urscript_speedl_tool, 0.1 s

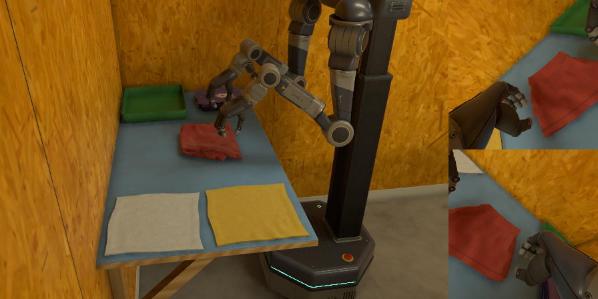R -21 654 1488, -5 100 -1, -98 -5 -22, 27, tips 15 26 124, 21 68 125, 4 68 125, -12 69 122, -28 70 109. L 16 655 1256, -5 100 0, 100 5 7, 29, tips 15 -25 124, 21 -69 125, 4 -69 125, -13 -69 121, -28 -71 110. Base. Camera 1564, 0 50 87, 100 1 0

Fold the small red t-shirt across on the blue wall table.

speedl(in_tool([0.023, -0.031, 0.067, 0.05, 0.02, -0.24]), a=5) # right
rq_move(185) # right
set_thumb([0.000, 0.000, 0.000]) # right
set_index([0.000, 0.000, 0.000]) # right
set_middle([0.000, 0.000, 0.000]) # right
set_ring([0.000, 0.000, 0.000]) # right
set_little([0.000, 0.000, 0.000]) # right
speedl(in_tool([0.006, 0.037, 0.069, -0.05, 0.02, 0.25]), a=5) # left
rq_move(178) # left
set_thumb([0.000, 0.000, 0.000]) # left
set_index([0.000, 0.000, 0.000]) # left
set_middle([0.000, 0.000, 0.000]) # left
set_ring([0.000, 0.000, 0.000]) # left
set_little([0.000, 0.000, 0.000]) # left
set_base([0.000, 0.000, 0.00])
